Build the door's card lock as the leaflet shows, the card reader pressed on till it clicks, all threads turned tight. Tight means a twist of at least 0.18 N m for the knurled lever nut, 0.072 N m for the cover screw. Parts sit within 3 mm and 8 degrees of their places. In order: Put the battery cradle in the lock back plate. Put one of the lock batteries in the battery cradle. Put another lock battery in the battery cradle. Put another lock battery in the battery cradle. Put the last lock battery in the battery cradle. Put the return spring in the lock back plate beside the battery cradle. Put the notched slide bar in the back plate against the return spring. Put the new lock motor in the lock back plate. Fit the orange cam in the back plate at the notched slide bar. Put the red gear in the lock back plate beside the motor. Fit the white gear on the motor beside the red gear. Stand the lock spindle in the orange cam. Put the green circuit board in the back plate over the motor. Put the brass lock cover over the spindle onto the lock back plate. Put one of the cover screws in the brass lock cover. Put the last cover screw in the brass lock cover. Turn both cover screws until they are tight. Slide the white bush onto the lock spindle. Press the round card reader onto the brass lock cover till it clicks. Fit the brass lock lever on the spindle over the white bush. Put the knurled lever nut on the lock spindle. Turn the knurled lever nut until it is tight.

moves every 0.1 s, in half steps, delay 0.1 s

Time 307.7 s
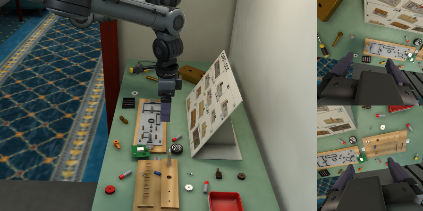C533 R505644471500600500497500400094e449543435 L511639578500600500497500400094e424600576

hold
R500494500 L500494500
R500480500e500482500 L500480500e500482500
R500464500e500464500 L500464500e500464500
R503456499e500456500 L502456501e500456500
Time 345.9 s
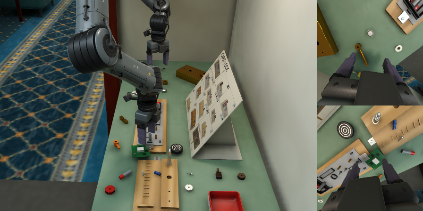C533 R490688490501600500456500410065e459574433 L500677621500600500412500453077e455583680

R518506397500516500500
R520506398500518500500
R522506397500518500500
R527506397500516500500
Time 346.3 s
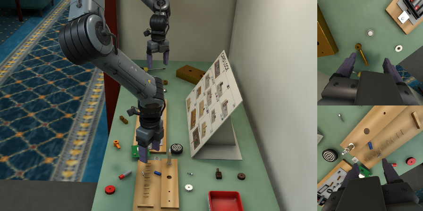C533 R493689467500600500444500417065e457565426 L500677621500600500412500453077e455583680

R532506400500516500500
R535506403500516500500e514486494
R538506403500516500500
R540506402500516500500
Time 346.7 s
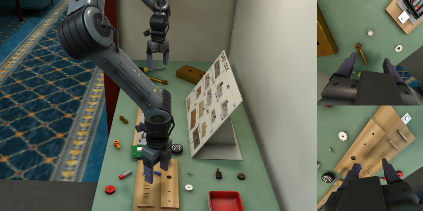C533 R500691445500600500434500425065e458561424 L500677621500600500412500453077e455583679

R542506407500516500500
R548506410500516500500
R550508409500516500500
R550512413498516499500
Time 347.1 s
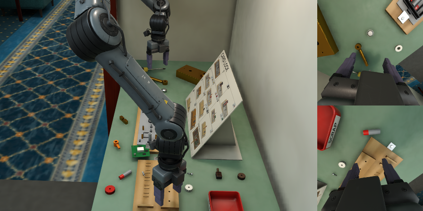C533 R509692424500600501426501433065e463563426 L500677621500600500412500453077e455583679

R540512433497512501500
R527508455499508502500
R513504475
hold
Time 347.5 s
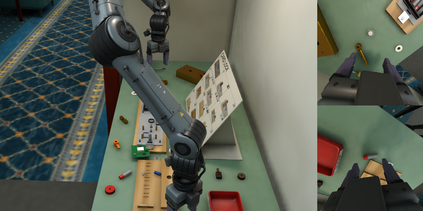C533 R518694409500600501420500441065e473570432 L500677621500600500412500453077e455583679

hold
hold
R498514504
R494528508498498499500
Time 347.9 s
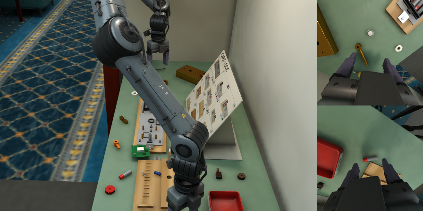C533 R518695408500600500419500441065e474570433 L500677621500600500412500453077e455583679

R494532513
R495532506
R499528502
R502522501
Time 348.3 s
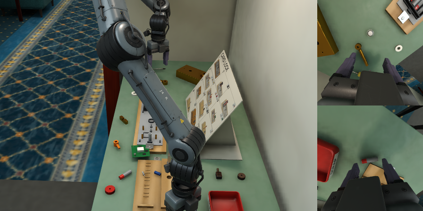C533 R517701409500600500420500440065e477575437 L500677621500600500412500453077e455583679

R500512500
hold
hold
R498500499500500500475
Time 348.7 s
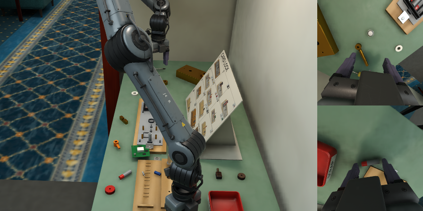C533 R517704410500600500420500440065e480577441 L500677621500600500412500453077e455583679

hold
R500500500
hold
hold
hold
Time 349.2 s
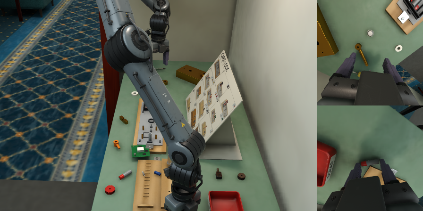C533 R517704409500600500420500440050e479577441 L500677621500600500412500453077e455583679

hold
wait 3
R498480504
R494460513500498500500
R482456536500492500500e445450441
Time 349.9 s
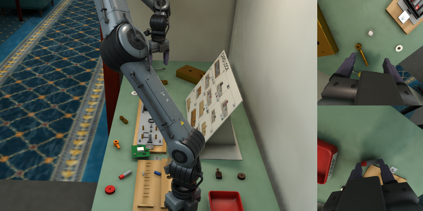C533 R516700411500600499420500440049e474573435 L500677621500600500412500453077e455583679

R471466571502488501500
R463478591502484501500
R463484596501484498500
R464486598500484500500
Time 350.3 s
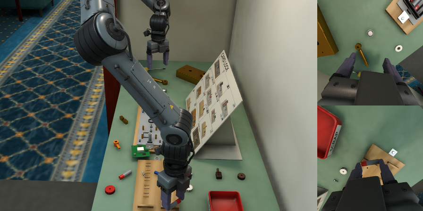C533 R510694426500600499426500432049e465566428 L500677621500600500412500453077e455583679

R466488599502484501500
R468488600502484501500
R469488598500482500500
R470488599500482500500
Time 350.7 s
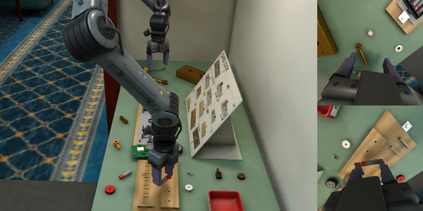C533 R503691448500600499435500424049e460564426 L500677621500600500412500453077e455583679

R472490600502484501500
R475490599502484501500e504518511
R477488600500484500500
R479488599500484500500
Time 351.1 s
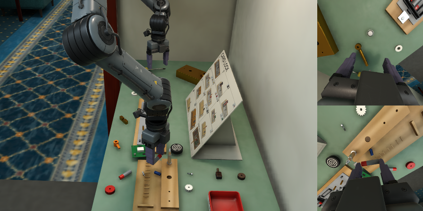C533 R497689470500600500446500416049e459567427 L500677621500600500412500453077e455583679

R478488603500482500500
R480488602500482500500
R483490601500484500500
R485492602500484500500e514546543
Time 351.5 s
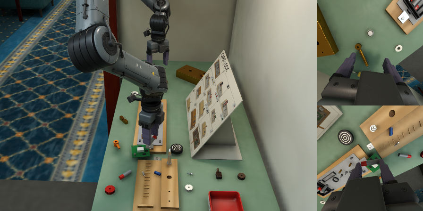C533 R493686492500600500457500410049e460574433 L500677621500600500412500453077e455583679

R486494603500484500500e518548549
R491498603500484500500e516552557
R491500603502484501500e514552565
R493500604500484500500e516550571
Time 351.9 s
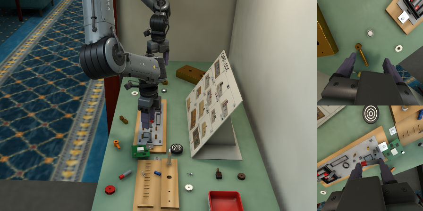C533 R491685515500600500468500405049e463585444 L500677621500600500412500453077e455584679

R495500603500482500500e517548578
R495500603500482500500e515544581
R495500603500484500500e515538586
R499500605500484500500e518534589
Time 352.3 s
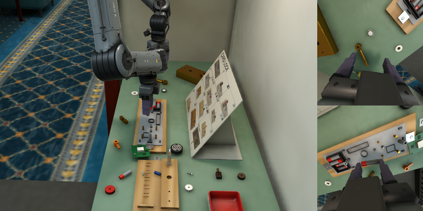C533 R490685538500600500481500402049e466596461 L500677621500600500412500453077e455583679

R502502604500484500500e521528591
R503508600500484500500e526520591
R503516593500486500500e529512584
R504528563502490501500
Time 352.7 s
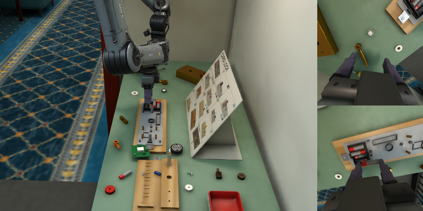C533 R490687563500600499495499400049e473603485 L500677621500600500412500453077e455583679

R503536530
R501524507
R500508500
hold
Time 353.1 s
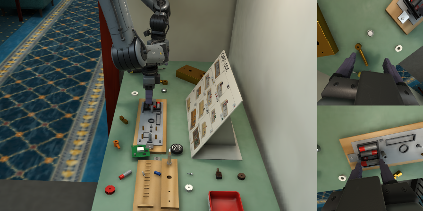C533 R491692567500600500497500400049e476602490 L500677621500600500412500453077e455583679

hold
R500500500498500499500
R500504500498498499500
R500508500
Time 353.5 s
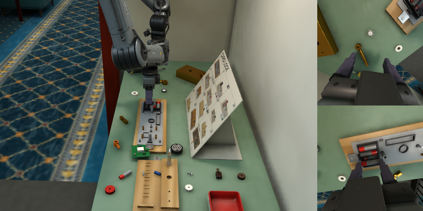C533 R491693567500600499497499400049e476602490 L500677621500600500412500453077e455583679

R501510498
R501508498
R498508499
R499510497
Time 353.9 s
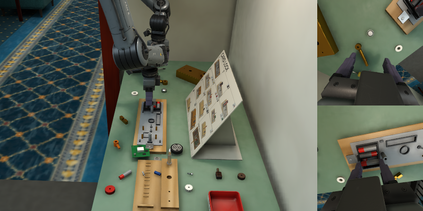C533 R491695566500600499497499400049e477602490 L500677621500600500412500453077e455583679

R501510498
R503510499
R500510500
R500510500
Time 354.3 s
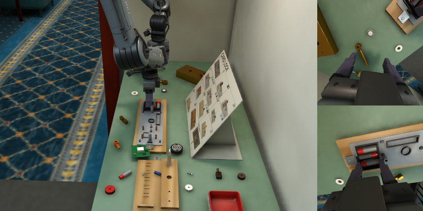C533 R491697566500600499497499400049e478602490 L500677621500600500412500453077e455583679

R500510500
R500514500
R498514499
R499512497
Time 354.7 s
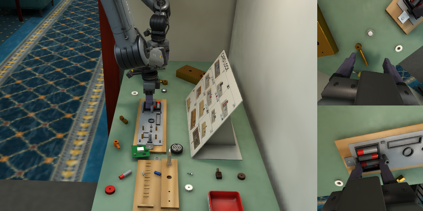C533 R491699566500600500497500400049e478602491 L500677621500600500412500453077e455583679

R499510497
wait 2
R499506497498500499510
R499500497498500499503
hold
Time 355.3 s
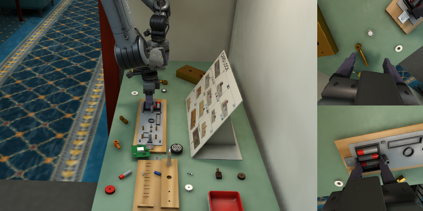C533 R491699567501600499497499400049e478602491 L500677621500600500412500453077e455583679

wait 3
R500500500500500500500
hold
hold
R498478499
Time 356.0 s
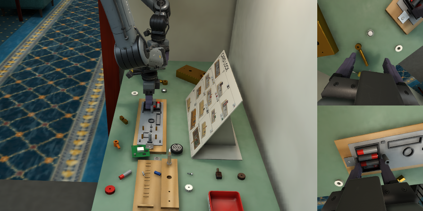C533 R491699566501600499498499400052e478602491 L500677621500600500412500453077e455583679

R498456495500500500513e493500483
R496452476500506500500
R496458451500514500500
R486474421500520500500
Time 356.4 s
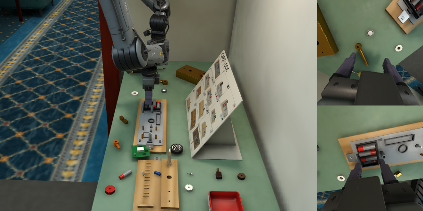C533 R491691565501600500496500400059e476602487 L500677621500600500412500453077e455583680

R481490403500524500500
R481500394500528500500e471474405
R481504394500528500500e478466406
R481506394500528500500e478462411
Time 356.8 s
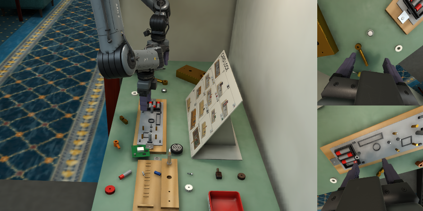C533 R487688545501600500478500402065e468599468 L500677621500600500412500453077e455583679

R479508395500528500500e478456415
R480510396500526500500e477452421
R481510394500526500500e476448428
R483508395500528500500e476446432
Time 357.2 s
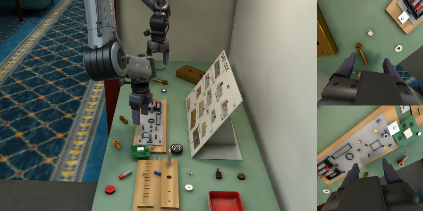C533 R482689522501600499458500409065e463589449 L500677621500600500412500453077e455583679

R481508394500528500500e477446439
R482508397500528500500e477446444
R482510397500526500500e478446451
R483510395500526500500e481446457
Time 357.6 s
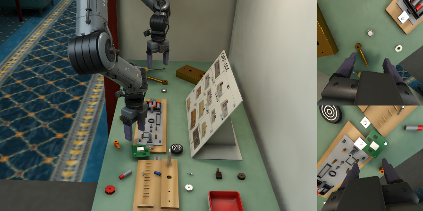C533 R477691496500600499438500422065e456574433 L500677621500600500412500453077e455583679

R481508394500528500500e484446461
R481508394500528500500
R483508400500526500500
R486506421500520500500
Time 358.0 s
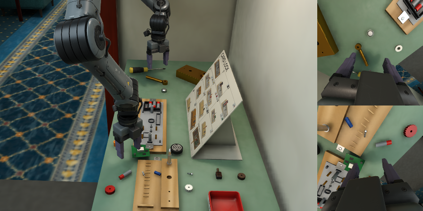C533 R474693475500600499424500434065e453566427 L500677621500600500412500453077e455583679

R489504445500514500500
R496504473
R499502493
hold
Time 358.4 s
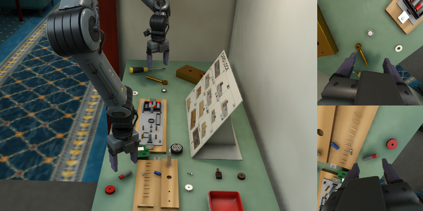C533 R471694462500600500418500443065e452561424 L500677621500600500412500453077e455583679

R500500500500500500500
hold
R500500500
R499508502500492500500
R496518503500484500500
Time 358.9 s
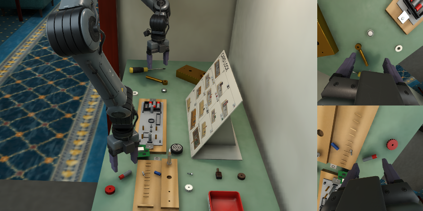C533 R471694462500600500418500443065e452561424 L500677621500600500412500453077e455583679

R497528505500482500500
R498534504500482500500
R499534502500488500500
R500528500
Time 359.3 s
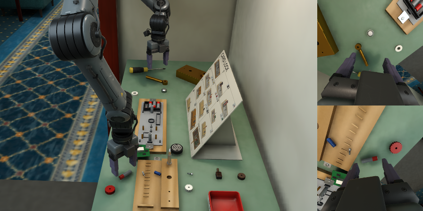C533 R471700463500600500426500433065e452565426 L500677621500600500412500453077e455583679

R500516500
hold
hold
R499500502500500500475
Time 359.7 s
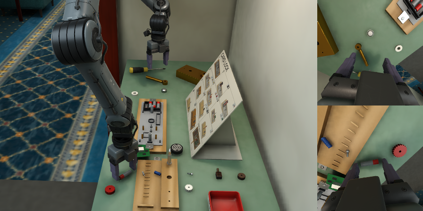C533 R471704463500600500427500432065e452568428 L500677621500600500412500453077e455583679

hold
hold
hold
hold
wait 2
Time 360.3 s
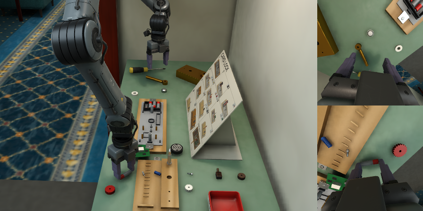C533 R471704463500600500427500432049e452568428 L500677621500600500412500453077e455583679

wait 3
R501480503500498500500
R501460512500496500500
R504454536500492500500
R509458567500486500500e511496496
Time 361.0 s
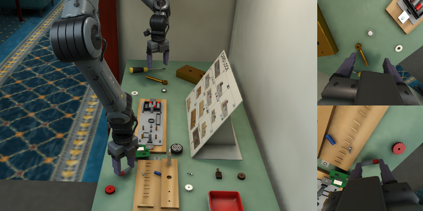C533 R471700464500600500428500431049e452565426 L500677621500600500412500453077e455583679

R513466589500482500500e515516510
R514476597500480500500e512532520
R513484598500478500500e512542529
R514488601500478500500e515548537
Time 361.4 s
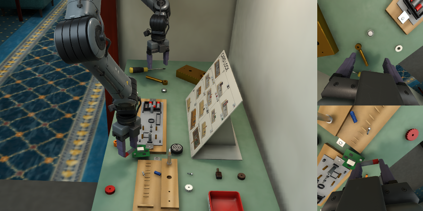C533 R473692482500600500437500422049e454568428 L500677621500600500412500453077e455583679

R514490601500478500500e517552542
R514490601500478500500e519554547
R514490601500478500500
R514492601500478500500
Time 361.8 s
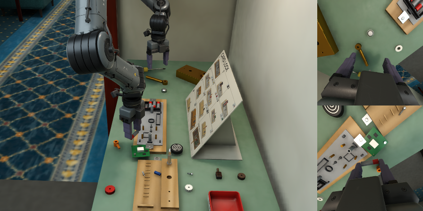C533 R477689504500600500451500413049e458579437 L500677621500600500412500453077e455583679

R514498601500478500500
R514502601500478500500e523552574
R515506599500478500500e527548581
R515508599500478500500e525544584
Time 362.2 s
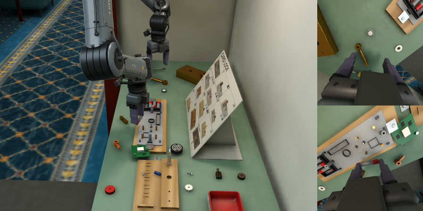C533 R480689527501600500467500406049e462591452 L500677621500600500412500453077e455583679

R512508600500478500500e523540588
R512508600500478500500e524534590
R515508599500480500500e526526591
R513506594502480501500e525520589
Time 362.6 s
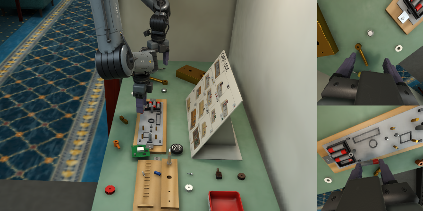C533 R484691549501600500484500401049e468600471 L500677621500600500412500453077e455583679

R509504576502484501500
R505504552500488500500
R503502526
R503500508500498500500
